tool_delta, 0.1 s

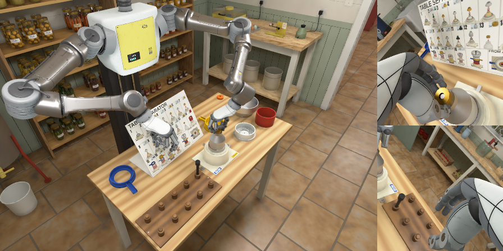R -105 689 727, 1 100 0, 95 -1 -32, 48, tips 13 19 134, 25 83 135, 7 83 135, -11 43 71. L 139 782 940, 1 100 1, 97 -1 25, 31, tips 15 -27 134, 26 -74 135, 7 -74 135, -11 -43 71. Base. Camera 971, -1 63 78, 100 1 0

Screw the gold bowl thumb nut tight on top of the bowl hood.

R500500500500500500501t500499500m500501500r500501499 L500499500502500501494t500498500i500502500m500503500r500500501 B500500500
